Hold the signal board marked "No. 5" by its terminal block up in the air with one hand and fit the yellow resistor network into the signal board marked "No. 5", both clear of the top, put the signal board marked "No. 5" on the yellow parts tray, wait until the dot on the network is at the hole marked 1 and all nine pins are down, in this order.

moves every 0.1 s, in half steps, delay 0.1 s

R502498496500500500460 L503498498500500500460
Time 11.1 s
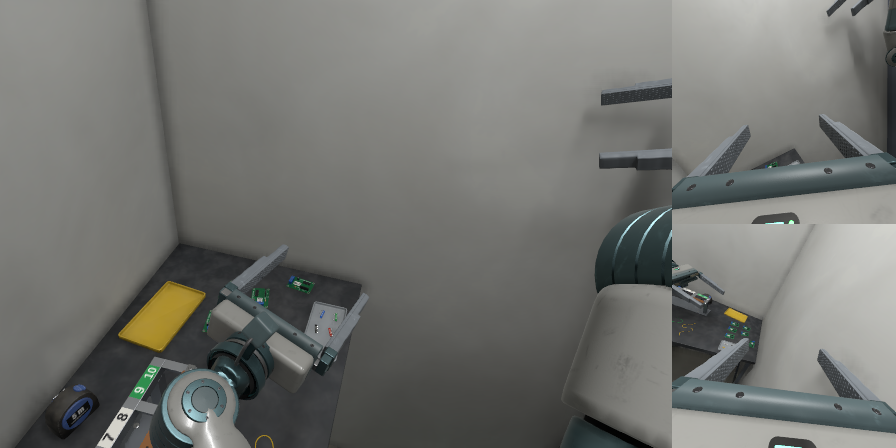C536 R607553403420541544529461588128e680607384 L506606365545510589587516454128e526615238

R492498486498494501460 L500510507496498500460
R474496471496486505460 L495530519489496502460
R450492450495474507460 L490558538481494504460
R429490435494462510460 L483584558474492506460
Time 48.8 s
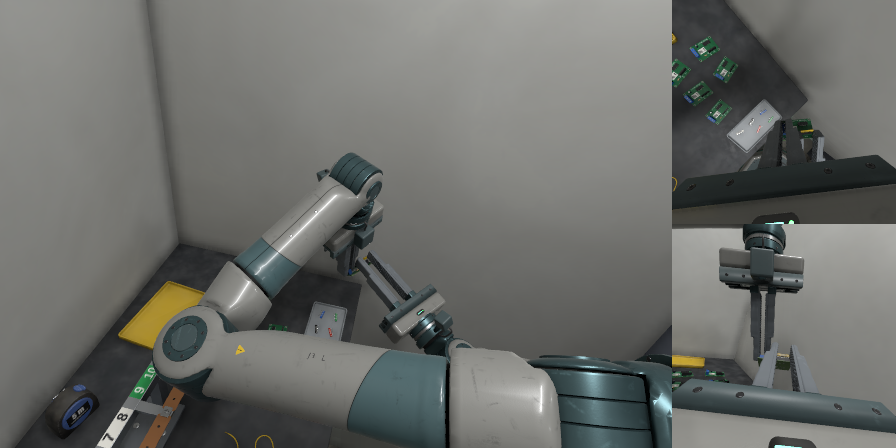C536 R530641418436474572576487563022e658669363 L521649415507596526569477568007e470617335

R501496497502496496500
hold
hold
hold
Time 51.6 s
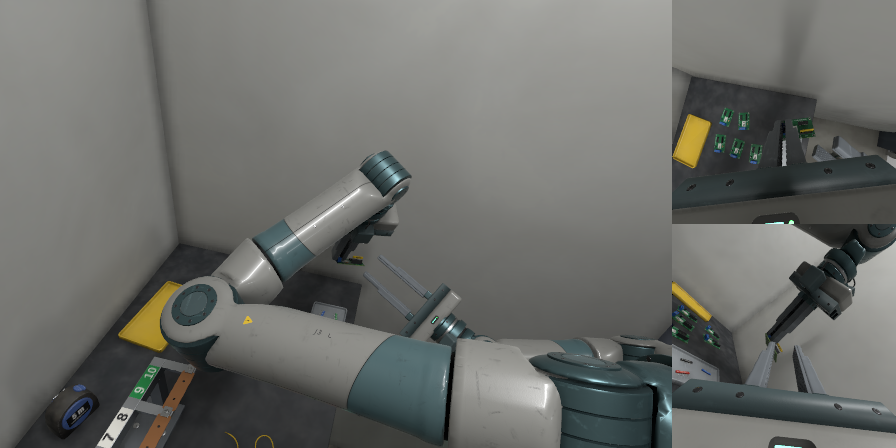C536 R534643413424477561556430545034e670660378 L517644421484592535598512514007e471611342

R483516503514510464500 L502488511503538529500
R476512507511508468500 L502488508502534524500
R470506515508508474500 L502490508502528520500
R465502523 L502494503503518512500
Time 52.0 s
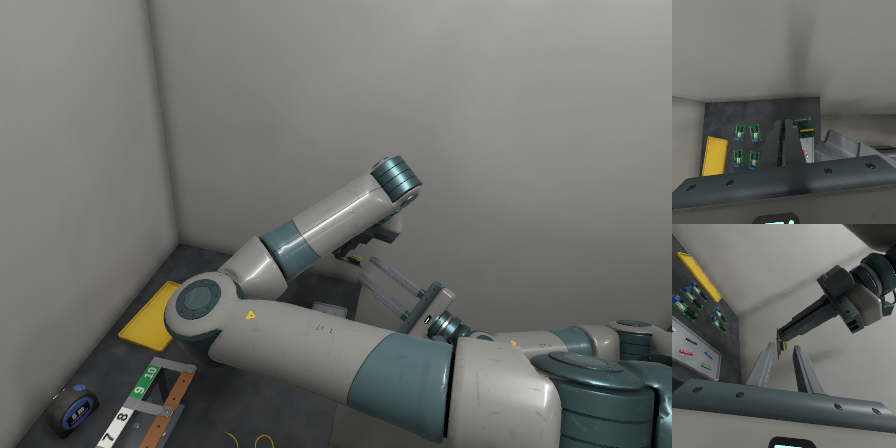C536 R531645414423487563544418537034e667654382 L517643423478589540596526495007e472611344

R461496528501502490500
R466494525
R474492520 L503496498
hold
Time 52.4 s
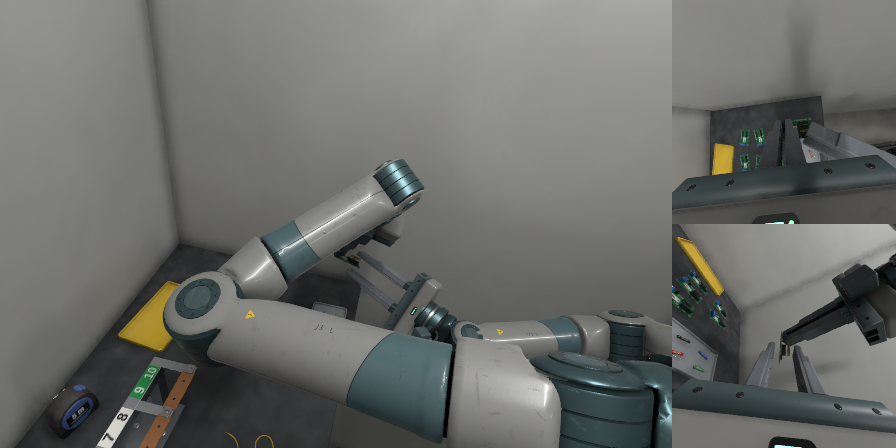C536 R524645419424490564540415535034e660649384 L517643424477588542595530490007e471610344

hold
hold
hold
R500498500501500495500
R501498502504498491466
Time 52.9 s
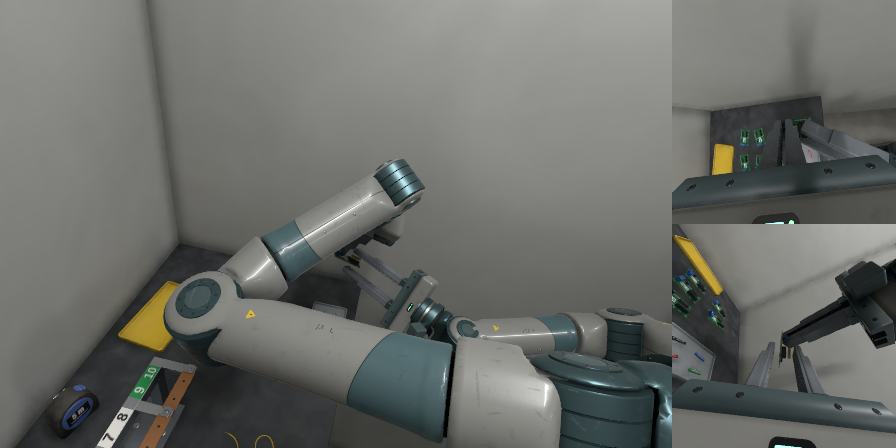C536 R524645420424491564540415535034e660648384 L517642424477588542595530490007e472610344

hold
R502498499501498495500
hold
hold
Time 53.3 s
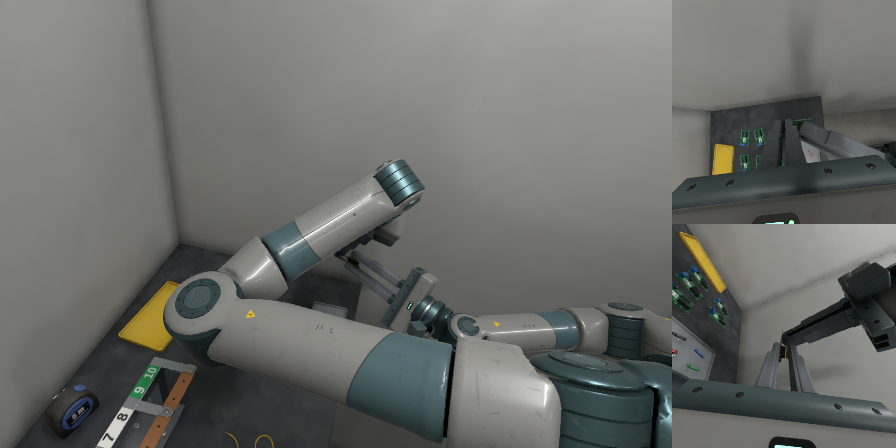C536 R523645420423493563536413534015e660646386 L517642424476588542595530490007e472610344

R502498499
hold
hold
hold
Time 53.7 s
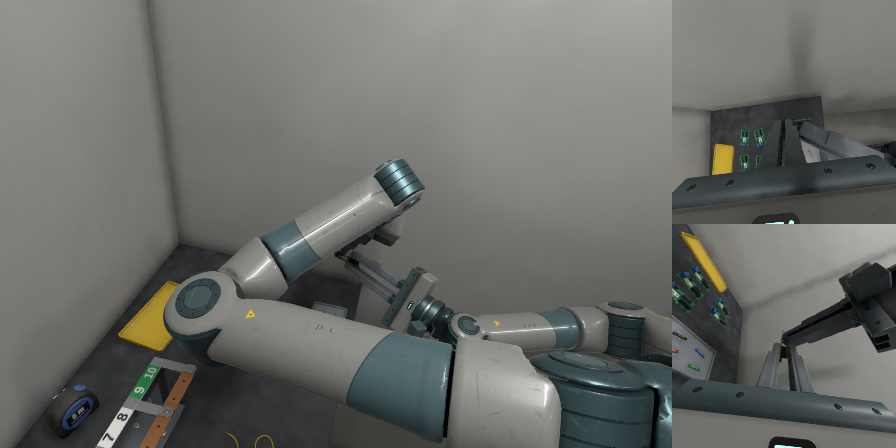C536 R523645420423493563536413534015e660646386 L517643424476588542595530490007e472610344

hold
hold
hold
hold
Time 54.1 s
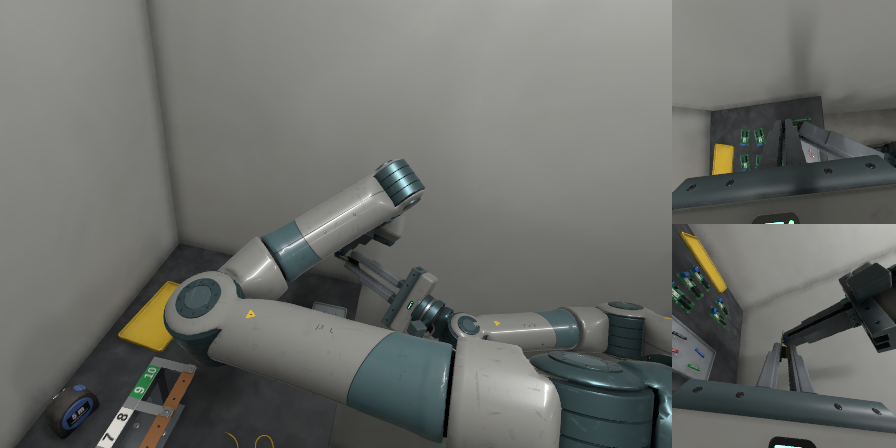C536 R523645420423493563536413534015e660646386 L517643424476588542595530490007e472610344

hold
hold
hold
hold
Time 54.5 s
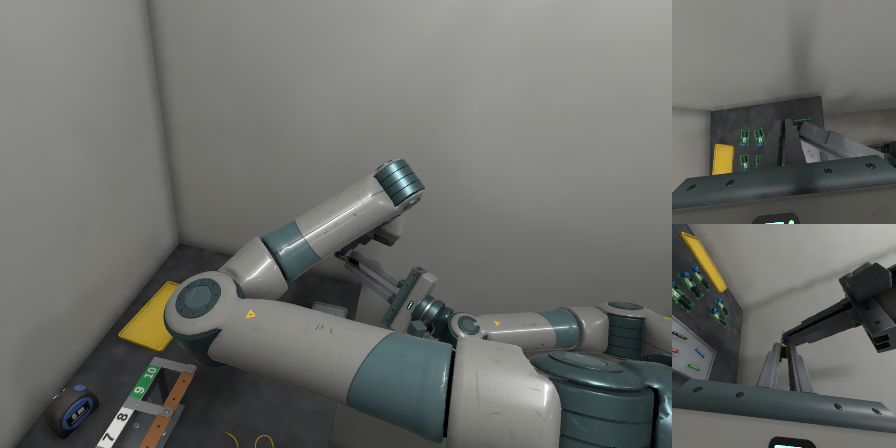C536 R523645420423493563536413534015e660646386 L517643424476588542595530490007e472610344

hold
hold
hold
hold
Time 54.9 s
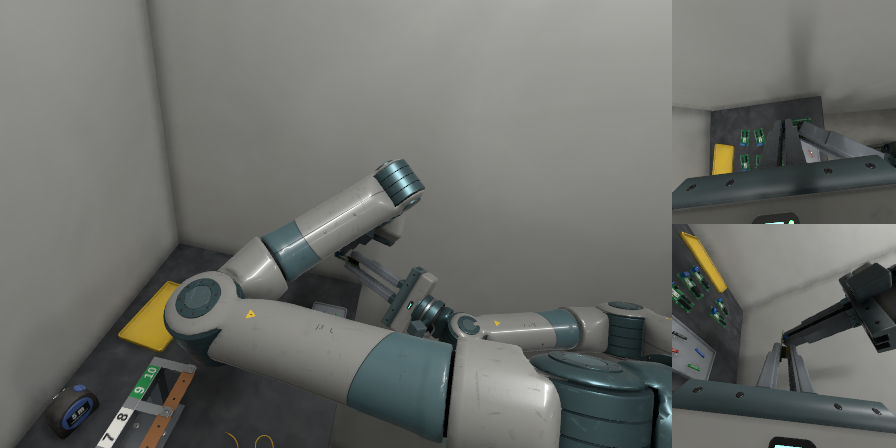C536 R523645420423493563536413534015e660646386 L517643424476588542595530490007e472610344

hold
hold
hold
hold
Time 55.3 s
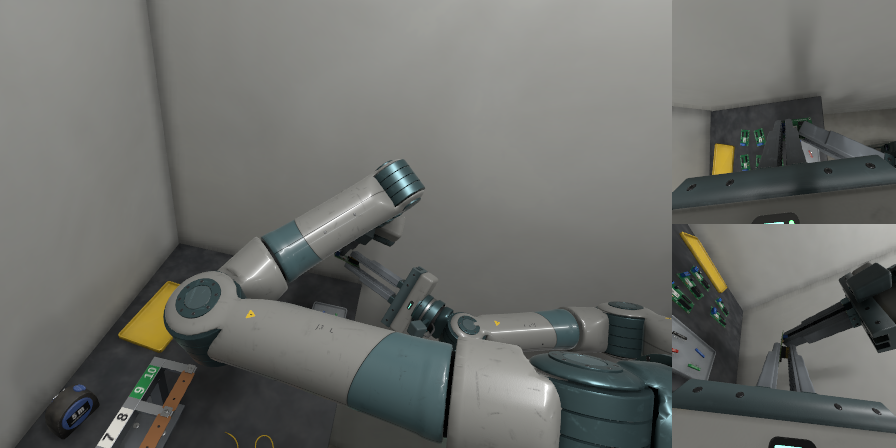C536 R523645420423493563536413534015e660646386 L517643424476588542595530490007e472610344

hold
hold
hold
hold
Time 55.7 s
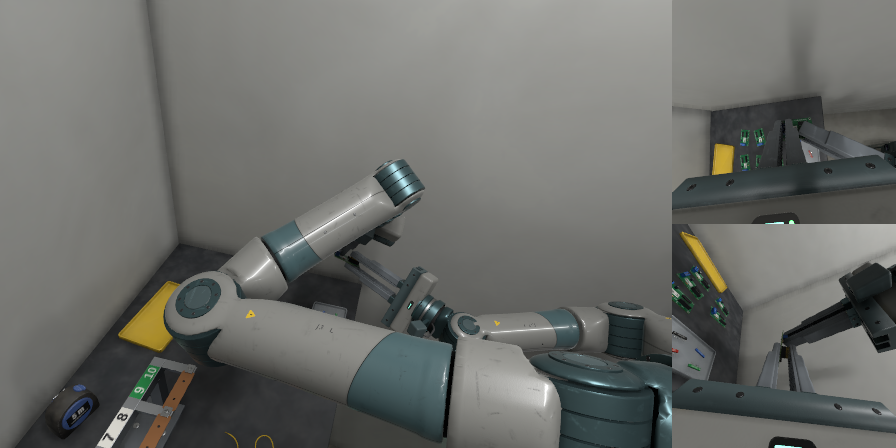C536 R523645420423493563536413534015e660646386 L517643424476588542595530490007e472610344

hold
hold
hold
hold
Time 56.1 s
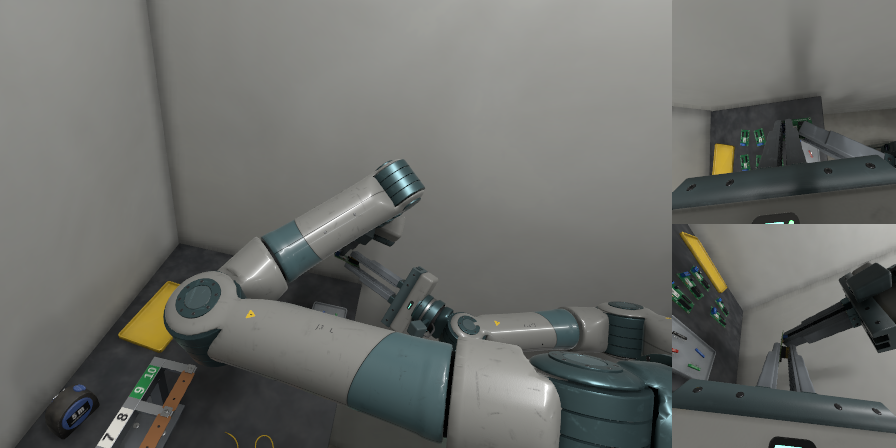C536 R523645420423493563536413534015e660646386 L517643424476588542595530490007e472610344

hold
hold
hold
hold
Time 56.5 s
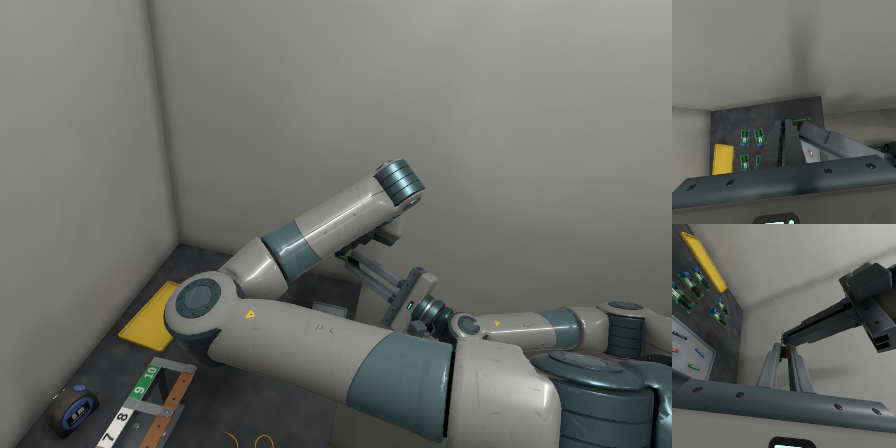C536 R523645420423493563536413534015e660646386 L517643424476588542595530490007e472610344

hold
hold
hold
hold
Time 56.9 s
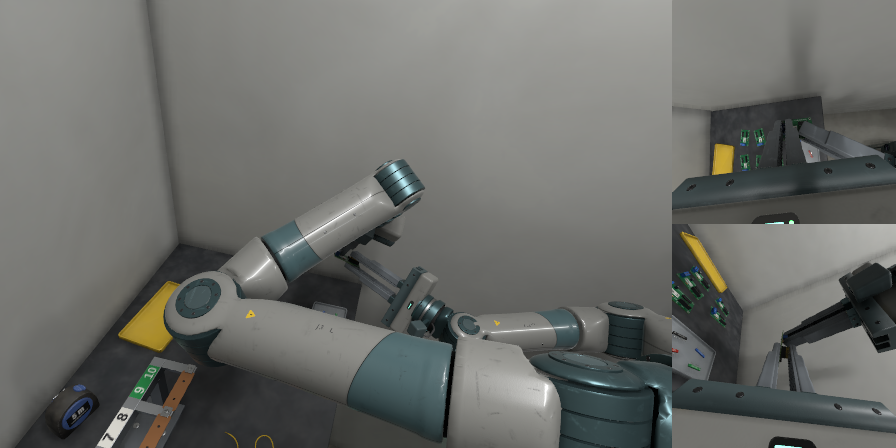C536 R523645420423493563536413534015e660646386 L517643424476588542595530490007e472610344

hold
hold
hold
hold
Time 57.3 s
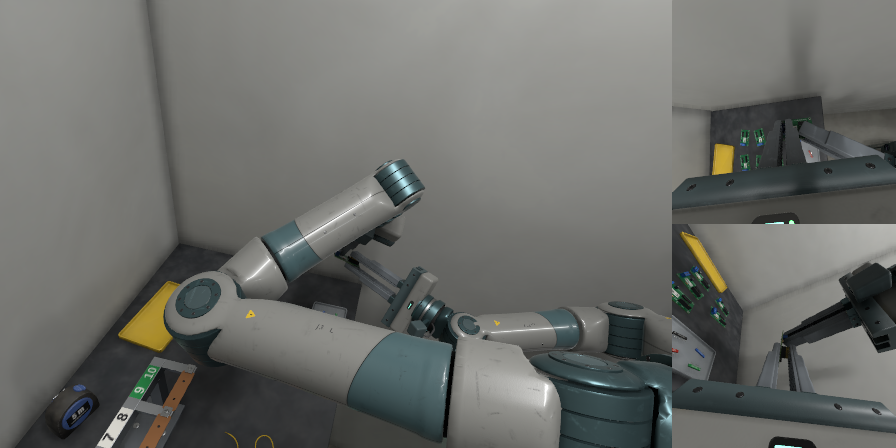C536 R523645420423493563536413534015e660646386 L517643424476588542595530490007e472610344

hold
hold
hold
hold
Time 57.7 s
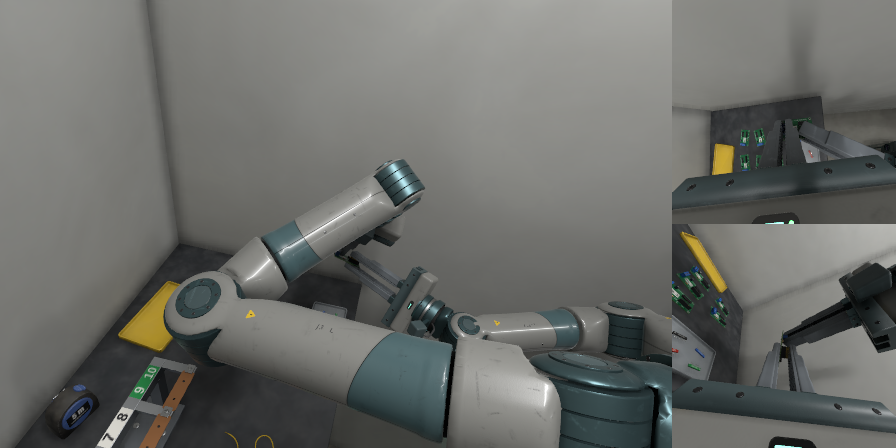C536 R523645420423493563536413534015e660646386 L517643424476588542595530490007e472610344

hold
hold
hold
hold
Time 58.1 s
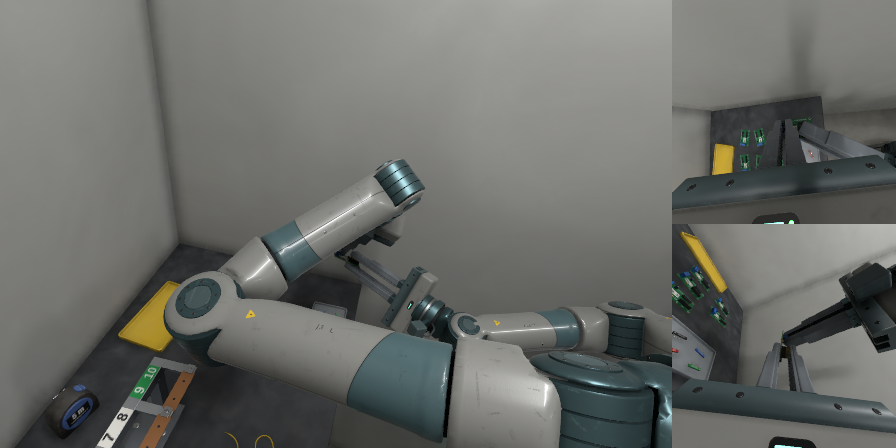C536 R523645420423493563536413534015e660646386 L517643424476588542595530490007e472610344

hold
hold
hold
hold
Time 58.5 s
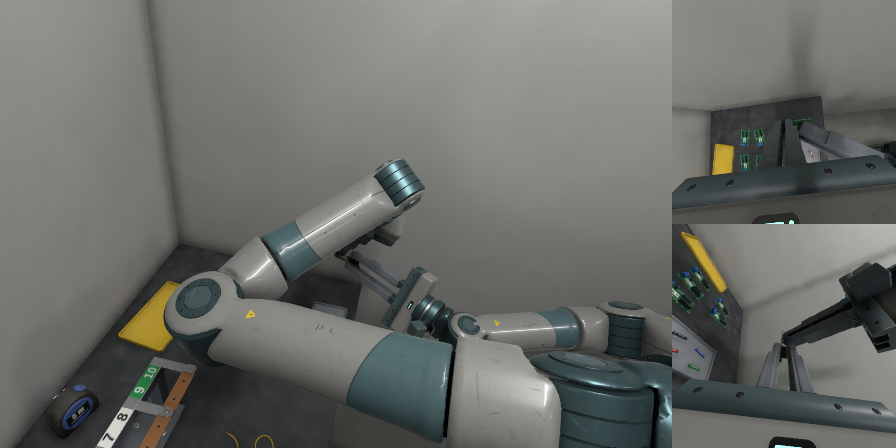C536 R523645420423493563536413534015e660646386 L517643424476588542595530490007e472610344

hold
hold
hold
hold
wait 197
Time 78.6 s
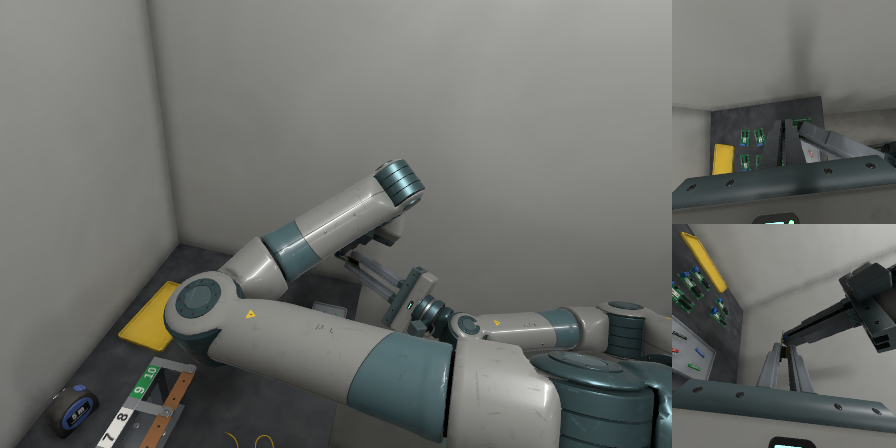C536 R523645420423493563536413534015e660646386 L517643424476588542595531490007e472610344

hold
hold
hold
hold
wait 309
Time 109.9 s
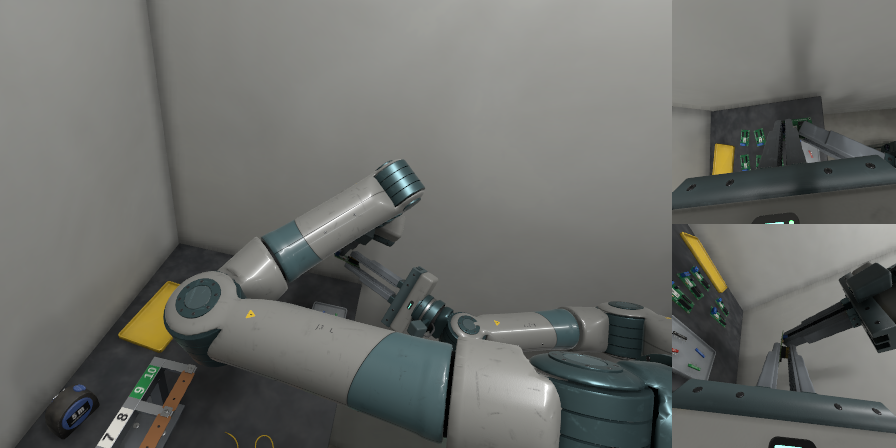C536 R523645420423493563536413534015e660646386 L517643424476588542595531490007e472610344

hold
hold
hold
hold
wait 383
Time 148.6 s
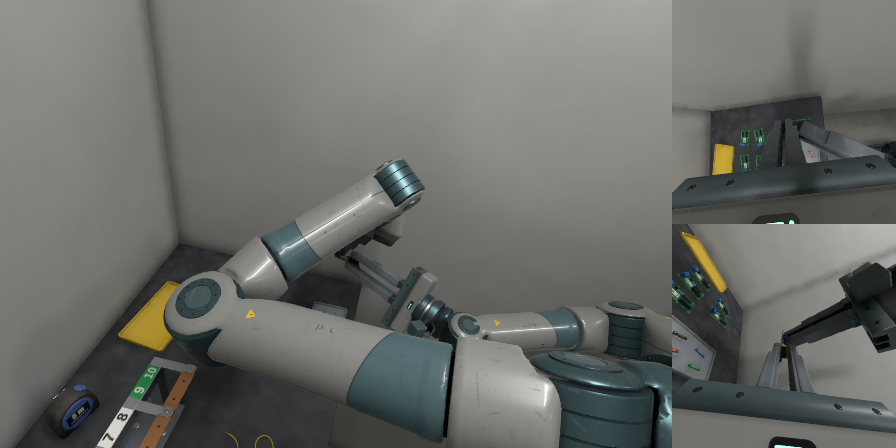C536 R523645420423493563536413534015e660646386 L517643424476588542595531490007e472610344

hold
hold
hold
hold
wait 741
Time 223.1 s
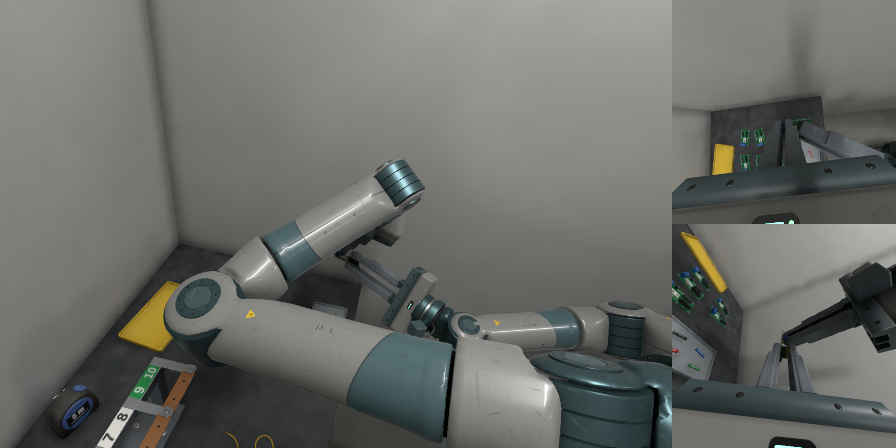C536 R523645420423493563536413535015e660646386 L517643424476588542595531490007e472610344

hold
hold
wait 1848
R502498499500500500515
hold
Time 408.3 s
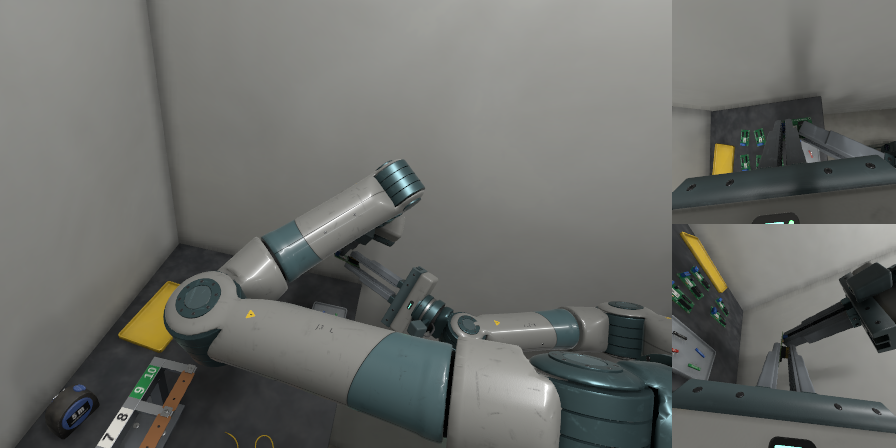C536 R523645420423493563536413534015e660646386 L517643424476588542595531490007e472610344

hold
R502496496
hold
R514496487
R528500477
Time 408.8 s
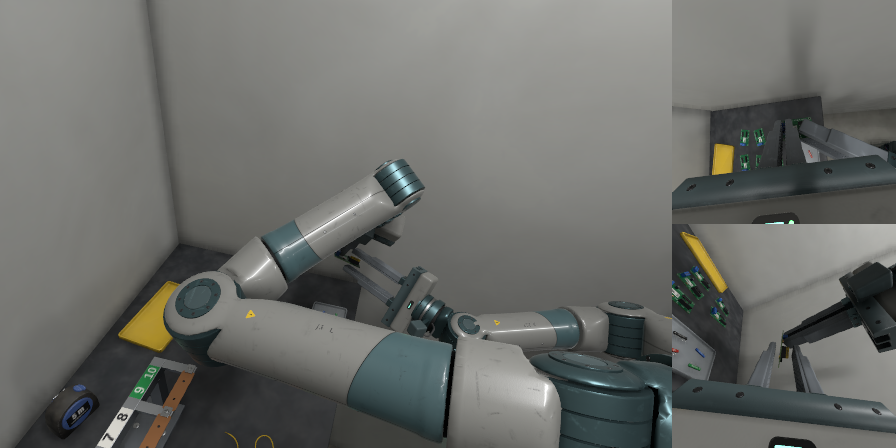C536 R524645420423494563536413535030e660646386 L517642424477588542595530490007e472610344

R545502462
R556502453 L501498497
R548504456 L487502494501494502500
R532508463 L467508491504486500500
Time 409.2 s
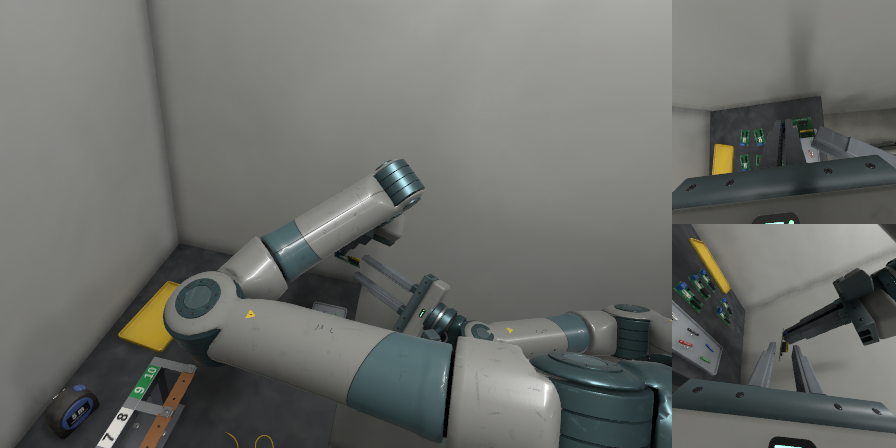C536 R531646414423494563535413535030e667649386 L516643423476588542595530490007e471610343

R518512467 L441516486506474499500
R511516468 L417524481510466497500
R510518466 L401530477512458497500
R511520463 L393532475512454497500
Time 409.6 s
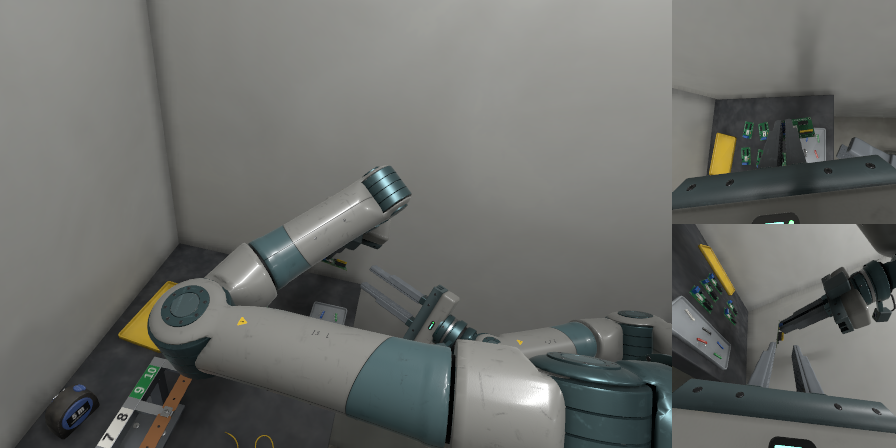C536 R533648410423494563535413535030e668651385 L507646422472587541596529503007e469608338

R509518464 L389532472513452499500
R510518469 L387532473515452498500
R508514474 L387534473515452498500
R507510480 L385534474518452499500
